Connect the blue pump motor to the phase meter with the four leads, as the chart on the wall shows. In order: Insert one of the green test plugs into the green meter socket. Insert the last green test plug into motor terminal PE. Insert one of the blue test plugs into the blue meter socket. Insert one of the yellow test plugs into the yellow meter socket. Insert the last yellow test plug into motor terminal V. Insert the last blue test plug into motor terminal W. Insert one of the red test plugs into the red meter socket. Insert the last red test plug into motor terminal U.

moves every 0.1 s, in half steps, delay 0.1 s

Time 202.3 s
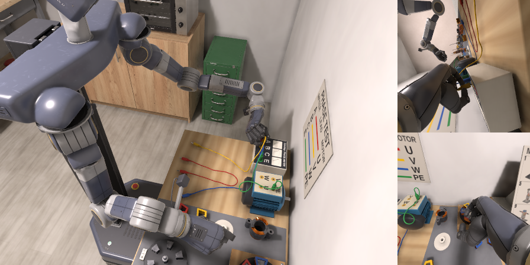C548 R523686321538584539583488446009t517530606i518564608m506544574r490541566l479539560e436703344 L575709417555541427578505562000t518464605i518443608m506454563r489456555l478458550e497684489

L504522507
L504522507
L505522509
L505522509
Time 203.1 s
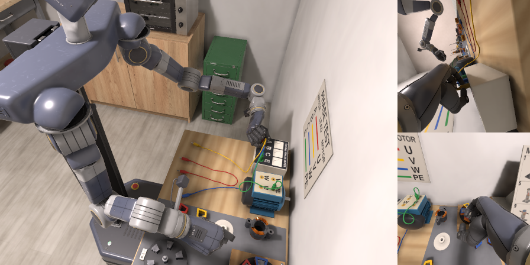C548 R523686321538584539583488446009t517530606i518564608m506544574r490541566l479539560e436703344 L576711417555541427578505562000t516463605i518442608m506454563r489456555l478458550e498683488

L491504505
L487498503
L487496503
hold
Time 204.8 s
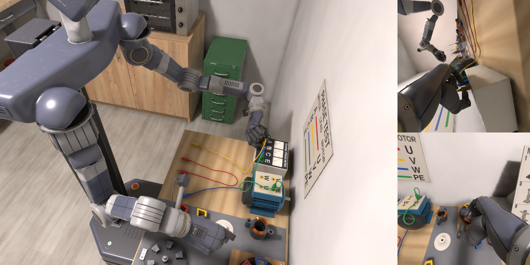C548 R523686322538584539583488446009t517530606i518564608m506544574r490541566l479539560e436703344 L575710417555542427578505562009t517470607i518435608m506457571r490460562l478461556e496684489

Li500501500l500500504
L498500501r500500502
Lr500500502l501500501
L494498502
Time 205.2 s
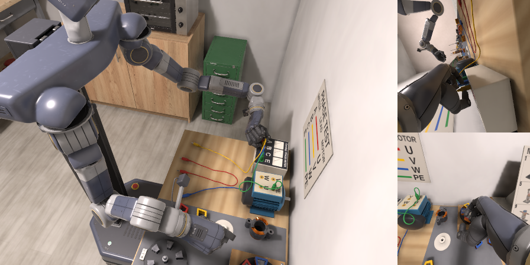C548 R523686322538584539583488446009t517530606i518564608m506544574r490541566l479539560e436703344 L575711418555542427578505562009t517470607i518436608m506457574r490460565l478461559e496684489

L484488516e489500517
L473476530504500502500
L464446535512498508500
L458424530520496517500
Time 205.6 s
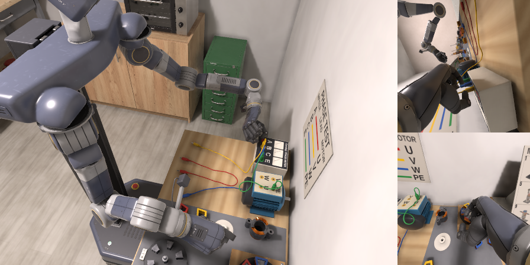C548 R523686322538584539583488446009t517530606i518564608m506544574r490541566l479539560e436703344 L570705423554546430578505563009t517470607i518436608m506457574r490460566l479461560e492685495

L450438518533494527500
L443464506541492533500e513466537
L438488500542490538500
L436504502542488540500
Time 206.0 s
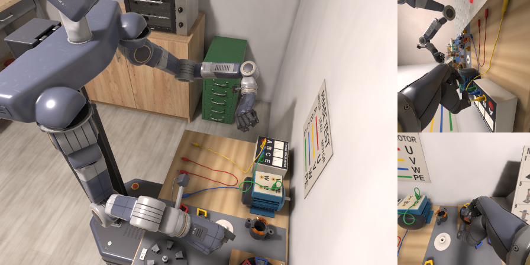C548 R523686322538584539583488446009t517530606i518564608m506544574r490541566l479539560e436703344 L558697426544575450573503569009t517470607i518436608m506457574r490460566l479461560e493679502

L436512502543490542500
L435514500542490543500
L435516500539490543500e529472497
L433520501539488543500e526476491
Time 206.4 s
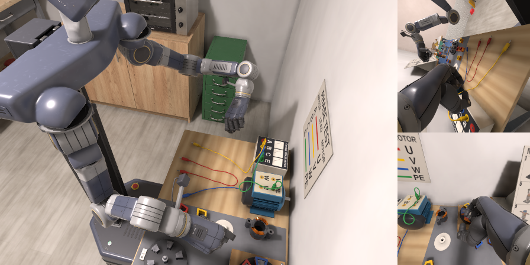C548 R523686322538584539583488446009t517530606i518564608m506544574r490541566l479539560e436703344 L543701428519596481566502575009t517470607i518436608m506457574r490460566l479461560e498673503

L433524501537488544500e524484485
L433528501536488546500
L432536503537488547500
L429546502534488547500
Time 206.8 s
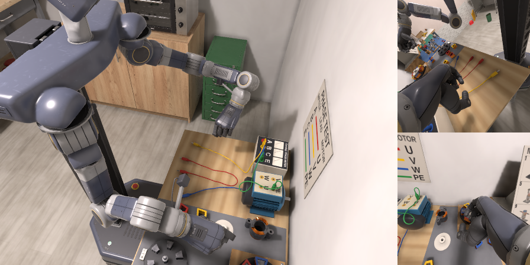C548 R523686322538584539583488446009t517530606i518564608m506544574r490541566l479539560e436703344 L527708429485598510558501581009t517470607i518436608m506457574r490460566l479461560e502671499

L430562504530490542500
L436572507525492536500e486528483
L452566509515494524500e484524490
L474550506506496510500e485518494
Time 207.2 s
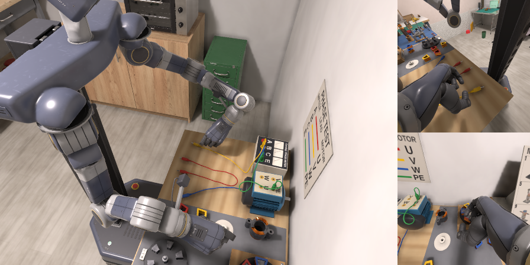C548 R523686322538584539583488446009t517530606i518564608m506544574r490541566l479539560e436703344 L513722431459587526553500585009t517470607i518436608m506457574r490460566l479461560e500677496

L487526503
L496508501
hold
hold
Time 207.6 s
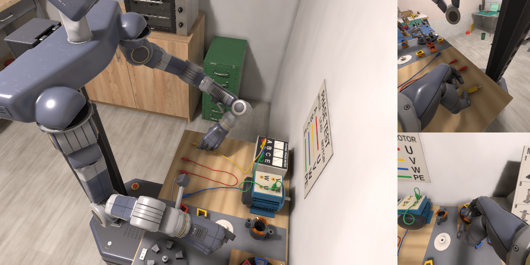C548 R523686322538584539583488446009t517530606i518564608m506544574r490541566l479539560e436703344 L511725432457587526552500585009t517470607i518436608m506457574r490460566l479461560e498679495

L490506506
L482514510
L479528512500498500500
L479536512
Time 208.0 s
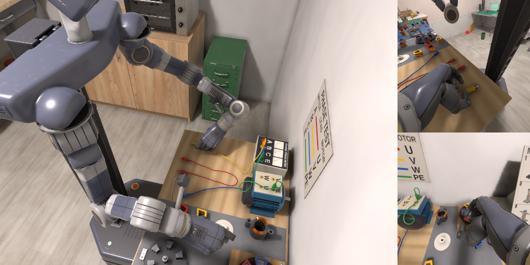C548 R523686322538584539583488446009t517530606i518564608m506544574r490541566l479539560e436703344 L508729433457587526551500586009t517470607i518436608m506457574r490460566l479461560e495681497

L486534509
L495526504
L498514501
hold
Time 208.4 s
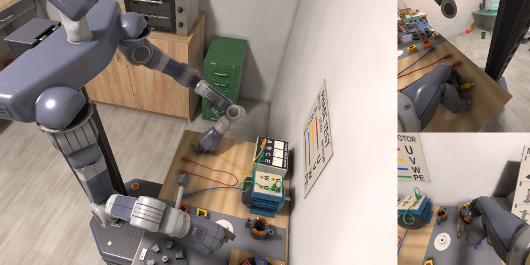C548 R523686322538584539583488446009t517530606i518564608m506544574r490541566l479539560e436703344 L507734435457587525551500586009t518471606i518436608m506457574r490460566l479461560e493683497

hold
Lt500495500i501505500
hold
Li500505500
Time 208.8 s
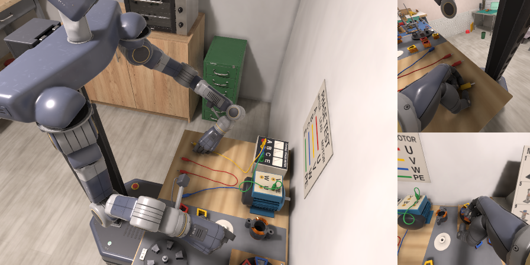C548 R523686322538584539583488446009t517530606i518564608m506544574r490541566l479539560e436703344 L507734434457587525551500586005t518468606i519439608m506457574r490460566l479461560e493683497

Lt499497500i500505500
Li500505500
Lt499502500i500501500
Lt500493496i501508496m500500499r500500498l500500499
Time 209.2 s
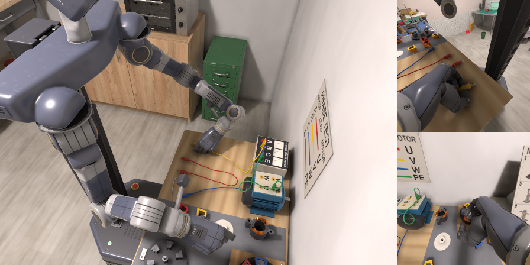C548 R523686322538584539583488446009t517530606i518564608m506544574r490541566l479539560e436703344 L507734434457587525551500586002t518467607i518442608m506457574r490460566l479461560e493683497

Lt501484491i503515490m500500497r500500497l500500497
Lt502479488i504519487
L498502501m500500497r500500497
L498498501i504519487m500500497r500500497l501499498
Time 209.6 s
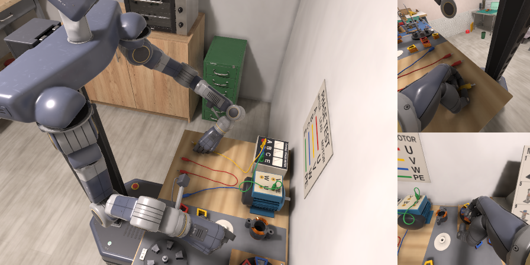C548 R523686322538584539583488446009t517530606i518564608m506544574r490541566l479539560e436703344 L507735435457587525551500586000t518465605i519443607m506457571r490460563l479461557e493683497

L498492501m500500497l501499498
L497484500t502482489i504518488m500500497r500500497l501499498
L497474500t502486492i503514492m500500497l500500498
L498466501t501491495i502510495m500500497r500500497l500500498e508488509
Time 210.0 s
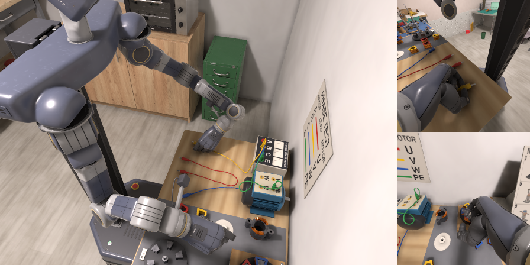C548 R523686322538584539583488446009t517530606i518564608m506544574r490541566l479539560e436703344 L507731434457587526551500586000t518465606i519443608m506456567r490460560l479460554e493683497

L498464501m500500497l500500498e511486509
L497472500m500500497r500499498l500499498
L500486500t501491495m500499498
hold
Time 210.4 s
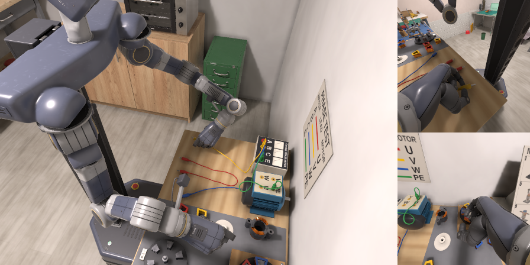C548 R523686322538584539583488446009t517530606i518564608m506544574r490541566l479539560e436703344 L507726435457587526551500586000t518465606i519444608m507456563r491459557l479459552e494681499

Lm500499499r499499499l500499499
hold
L499486498499500498500
L505466496496500495500r500498499
L521444488489502483500
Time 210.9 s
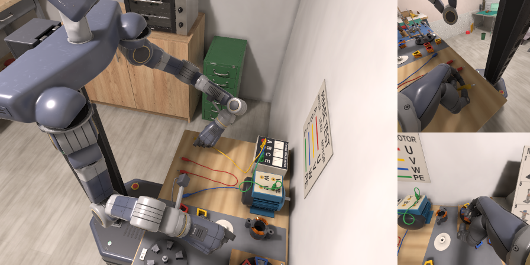C548 R523686322538584539583488446009t517530606i518564608m506544574r490541566l479539560e436703344 L507724434458587525551500586001t518465606i519444608m506455563r490458556l478458551e494680499

L542426472479504468500
L557422462471506456500
L565430456467506452500t501490494i502510494e523474502
L568438450464506452500t501487493i502512493e518478500
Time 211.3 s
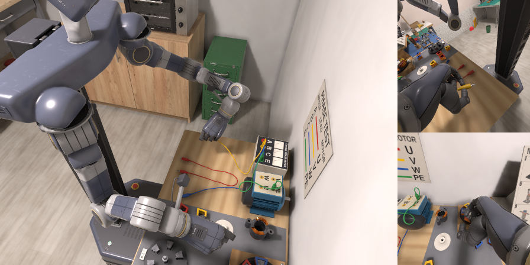C548 R523686322538584539583488446009t517530606i518564608m506544574r490541566l479539560e436703344 L519709427483598510554501584001t518465606i519444608m506455563r490457556l478458551e499675500

L571444448463506453500t502485492i503514491e513488494
L574448445462506451500t502483490i502516489e511498488
L576452441462506451500t503481489i502517488e510504484
L578454437463504453500t503480487i504519487e508508478
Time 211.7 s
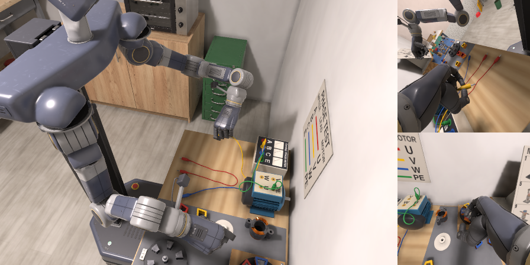C548 R523686322537584539583488446009t517530606i518564608m506544574r490541566l479539560e436703344 L536697414519596481559504580001t518465606i519444608m506455563r490457556l478458551e502673498

L578458431461504454500e507510471
L577462427461504457500e509512467
L576466426462504458500
L573468422464502460500
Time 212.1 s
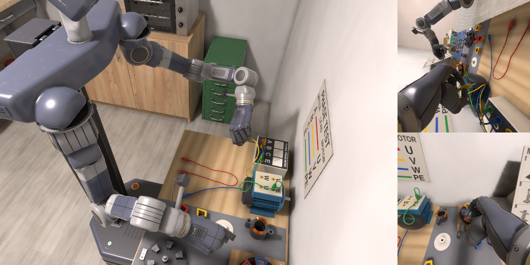C548 R523686322538584539583488446009t517530606i518564608m506544574r490541566l479539560e436703344 L555687397547576455564506577000t518465606i519444608m506455563r490457556l478458551e504676490

L571470417466502463500
L561486414470502468500
L547508410475502474500
L530530427483500483500
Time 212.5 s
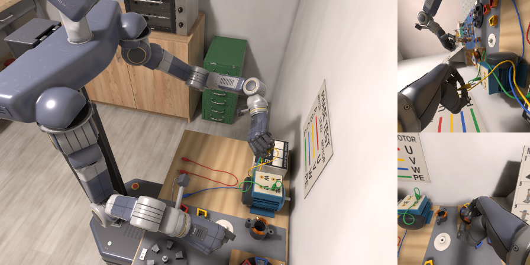C548 R523686322538584539583488446009t517530606i518564608m506544574r490541566l479539560e436703344 L571681378562549439567507574000t518465606i519444608m506455563r490457556l478458551e507678476

L515544459e499510464
L506540485e497506484
L500520497
hold
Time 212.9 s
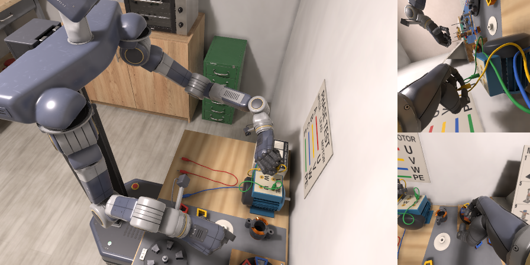C548 R523686322538584539583488446009t517530606i518564608m506544574r490541566l479539560e436703344 L575688369565542437567508574000t518465606i519444608m506455563r490457556l478458551e506679472

hold
hold
hold
hold
L498510501500500497500
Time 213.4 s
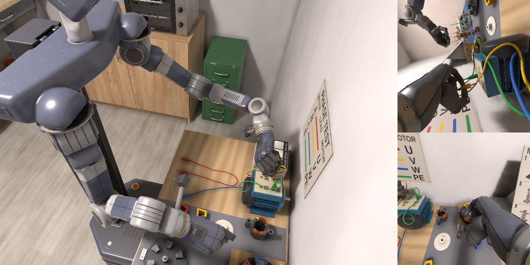C548 R523686322538584539583488446009t517530606i518564608m506544574r490541566l479539560e436703344 L575689369565543437567508574000t518465606i519444608m506455563r490457556l478458551e506680472

L499522498502500496500
L499520498
L500512500
L498508501
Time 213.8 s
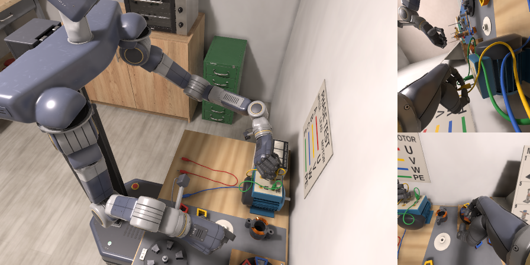C548 R523686322538584539583488446009t517530606i518564608m506544574r490541566l479539560e436703344 L575693369565542437567506574000t518465606i519444608m506455563r490457556l478458551e505681471

L497506503
L496504501
hold
L496500501
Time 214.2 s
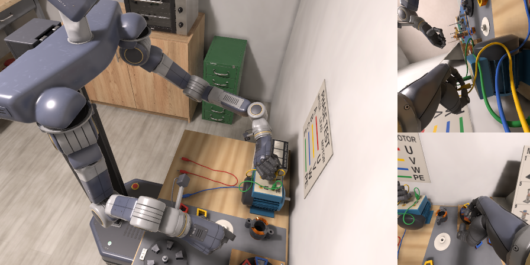C548 R523686322538584539583488446009t517530606i518564608m506544574r490541566l479539560e436703344 L575694369565542437567506574000t518465606i519444608m506455563r490457556l478458551e505681470

L497502503
hold
hold
hold
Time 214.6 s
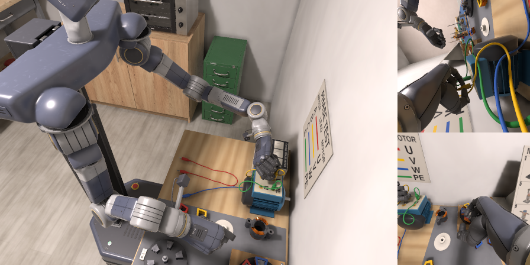C548 R523686322538584539583488446009t517530606i518564608m506544574r490541566l479539560e436703344 L575694369565542437567506574000t518465606i519444608m506455563r490457556l478458551e505681471

L497502503t503477484i505522482
L498504504t503476483i505523481
L500506503
L500508503t504476483
L500510503
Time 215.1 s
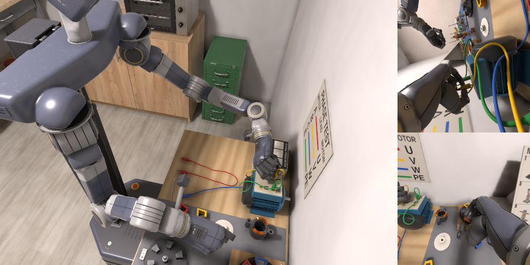C548 R523686322538584539583488446009t517530606i518564608m506544574r490541566l479539560e436703344 L575695369565542437567506574000t518464606i519444608m506455563r490457556l478458551e504682470

L500512503
L501516504
L501520504
L501522504
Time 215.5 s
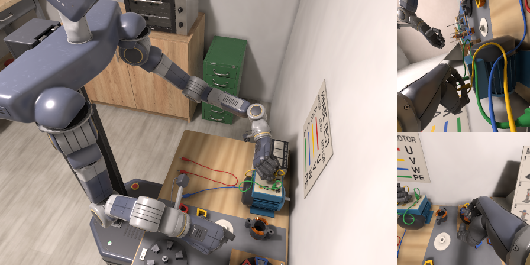C548 R523686322538584539583488446009t517530606i518564608m506544574r490541566l479539560e436703344 L575696369565541437568506574000t517464606i519443608m506455563r490457556l478458551e504682470

L502524506
L504522507t504475482i506525480
L504524507
L504524507
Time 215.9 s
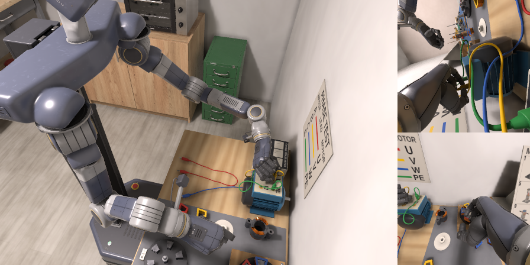C548 R523686321538584539583488446009t517530606i518564608m506544574r490541566l479539560e436703344 L575697369565541436568506573000t516463605i518443608m506455563r490457556l478458551e504682470

hold
L502518506
L501510504
L498504501
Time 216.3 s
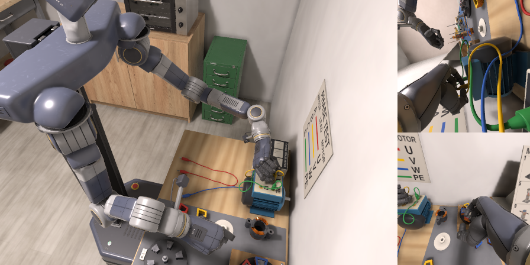C548 R523686321538584539583488446009t517530606i518564608m506544574r490541566l479539560e436703344 L575697369565541436568506573000t515463605i518442608m506455563r490457556l478458551e504682470

L497498500
hold
L498498501
hold
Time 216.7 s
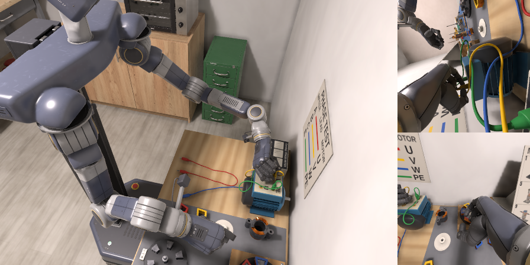C548 R523686322537584539583488446009t517530606i518564608m506544574r490541566l479539560e436703344 L575697369565542437567506574000t516463605i518443608m506455563r490457556l478458551e504683470

hold
Lt505475483
Lt504482489i504519487m500500503r500501502l500501501
Lt502495497i501505496m500501506r500501504l501501503
Lt501505501i499494499m500501510r500504507l501502507
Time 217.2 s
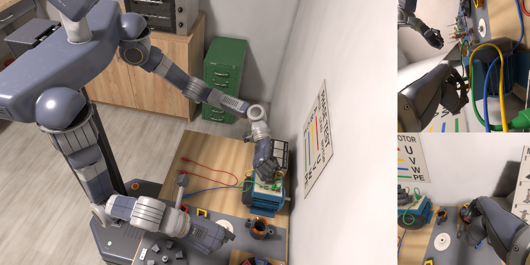C548 R523686322538584539583488446009t517530606i518564608m506544574r490541566l479539560e436703344 L575697369565542437567506574000t517464606i519443608m506456565r490458558l478459552e504683470

Lt501507502i499492499m500501508r500502508l500501505
Lt501508502i499492500m500502504l500501502
Lt501505501i500496501m500500502l500500502
Lt500501500i500500501
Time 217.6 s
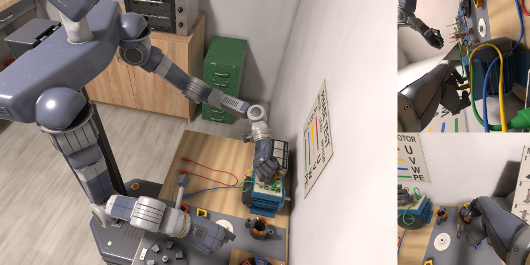C548 R523686322538584539583488446009t517530606i518564608m506544574r490541566l479539560e436703344 L575697369565542437567506574010t518471607i518434607m507458573r490460565l478460557e504683470

Lt500499499r500500501
L497498503m500499501l500500501
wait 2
L495498504l501501501
L482488515e495502522
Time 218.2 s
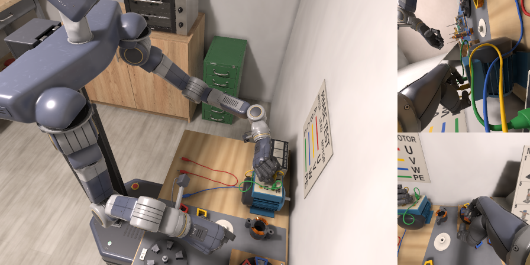C548 R523686322538584539583488446009t517530606i518564608m506544574r490541566l479539560e436703344 L575697370565542437567506574009t518470606i518436608m507456574r490460566l478461559e503683470

L468472527501498502500e491504536
L466438528506494508500
L470412520513488515500
L467418499522480526500
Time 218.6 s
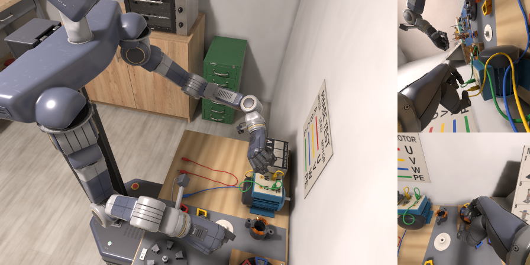C548 R523686322538584539583488446009t517530606i518564608m506544574r490541566l479539560e436703344 L568685375566549442563506577009t518470606i518436608m507456574r490460566l479461560e504680478

L461442478527472535500
L444466477526468541500
L427488485525466545500
L421504493522466547500
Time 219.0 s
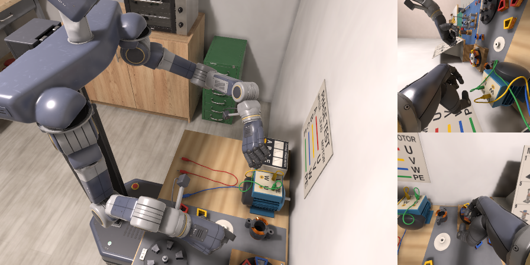C548 R523686321537584539583488446009t517530606i518564608m506544574r490541566l479539560e436703344 L556678372557576470543504590009t518470606i518436608m507456574r490460566l479461560e514668476

L421514496517466548500
L421524499514466551500e508492475
L422532500513466552500e502502480
L426542502510466552500e491518484
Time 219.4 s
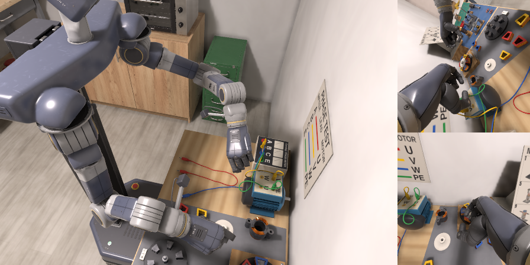C548 R523686322538584539583488446009t517530606i518564608m506544574r490541566l479539560e436703344 L538684372530595492517503599009t518470606i518436608m507456574r490460566l479461560e515666471

L427552504507466552500e479534491
L429560505501466551500e469548500
L430568507499464551500
L431576508496464551500
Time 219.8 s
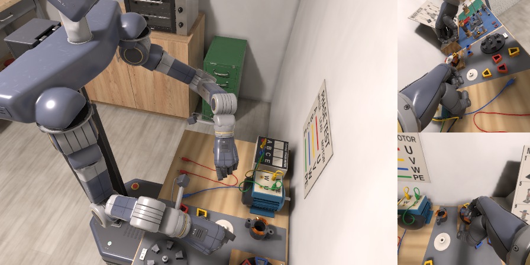C548 R523686322538584539583488446009t517530606i518564608m506544574r490541566l479539560e436703344 L521698373493600497489502599009t518470606i518436608m507456574r490460566l479461560e509677471

L433582507491466552500
L436590507490468547500
L440594506488470542500e399570523
L453580503490478529500e416550516
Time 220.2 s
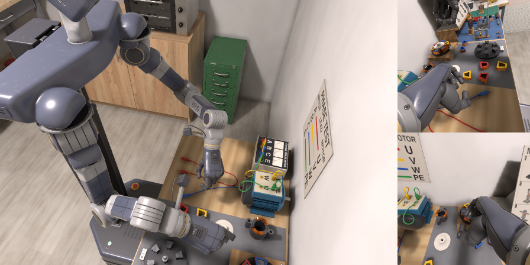C548 R523686322538584539583488446009t517530606i518564608m506544574r490541566l479539560e436703344 L506717374460590484464501593009t518470606i518436608m507456574r490460566l479461560e489694476

L470558502494488515500
L484532500
hold
hold
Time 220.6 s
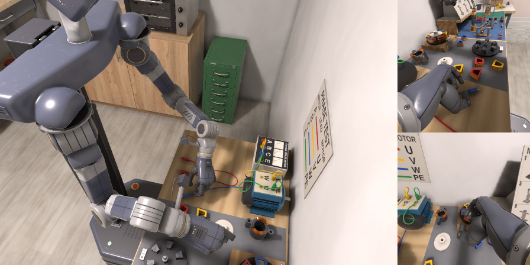C548 R523686322538584539583488446009t517530606i518564608m506544574r490541566l479539560e436703344 L502725374454587479459500591009t518470606i518436608m507456574r490460566l479461560e481698476

hold
hold
hold
L490506498500508500500
L482516494500516500500
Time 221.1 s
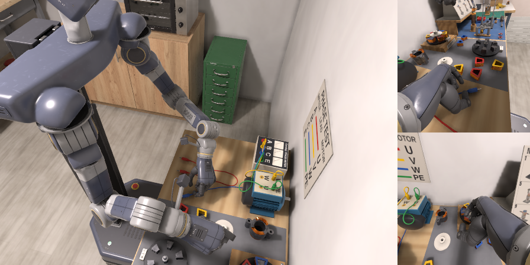C548 R523686322538584539583488446009t517530606i518564608m506544574r490541566l479539560e436703344 L501726373454587481462500592009t518470606i518436608m507456574r490460566l479461560e481698476

L478530492500518500500
L478538492500518500500
L485534494
L494526500500504500500
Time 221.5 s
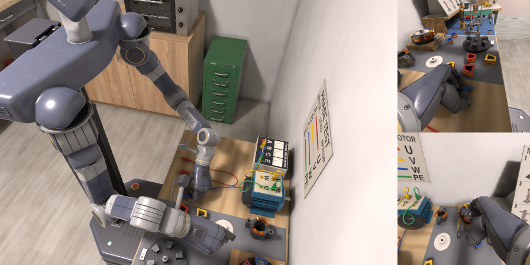C548 R523686322538584539583488446009t517530606i518564608m506544574r490541566l479539560e436703344 L497733372452587486473500596009t518470606i518436608m507456574r490460566l479461560e483697474

L497514503
hold
hold
Lt500495500i500505500
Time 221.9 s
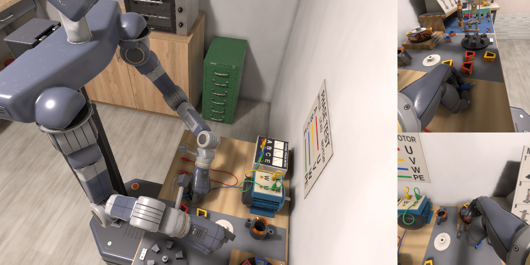C548 R523686322538584539583488446009t517530606i518564608m506544574r490541566l479539560e436703344 L497734372452587487473500596009t518470606i518436608m507456574r490460566l479461560e482697474

hold
hold
Li501505500
Li501505500
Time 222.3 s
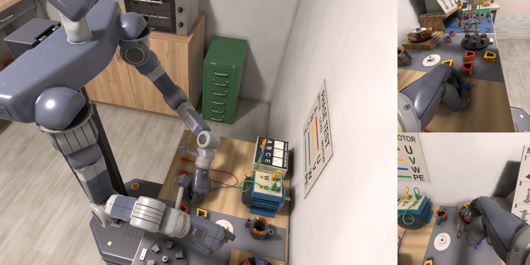C548 R523686322538584539583488446009t517530606i518564608m506544574r490541566l479539560e436703344 L497734372452587487473500596003t518466606i518440608m507456574r490460566l479461560e482697474

Lt500502500i500501500
Lt500494497i501508496m500500498r500500498l500499499
Lt502485492i503515491m500500497r500500497l500500497
Lt502479488i504519487m500500497
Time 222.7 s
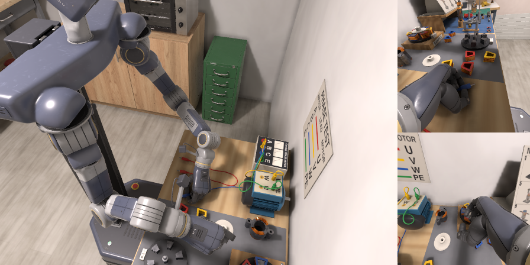C548 R523686322538584539583488446009t517530606i518564608m506544574r490541566l479539560e436703344 L497735372452587487473500596000t518465605i519443607m507456573r490460565l479461558e482697474

Li504518488m500500497r500500497l501500497
L498498501m500500497r500500497
L498492501t502480488i504519488m500500497r500500497l501499498
L498482501t502482489i504518489m500500497r500500497l500500498
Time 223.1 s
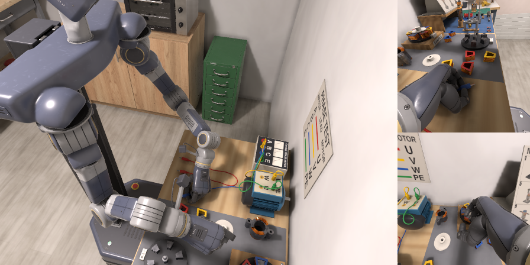C548 R523686322538584539583488446009t517530606i518564608m506544574r490541566l479539560e436703344 L497734372452587487473500596000t518464606i519443608m507456569r490460561l479461555e482697474

R498498501 L498472501t502486492i503514491m500500497l500500498
L498466501t501491495i502510494m500500497r500499497l500500498
L498464501i502509495m500500497l500499498
L498472501m500500497r500499498l500499498
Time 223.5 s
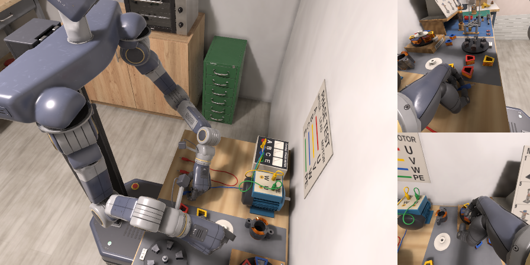C548 R523686322538584539583488446009t517530606i518564608m506544574r490541566l479539560e436703344 L497727372452587487473500596000t518465606i519444608m507456565r490459558l479460553e484697474

L498486501r499499498
hold
Lm500499499r499499499l500499499
hold
L500488503499500498500
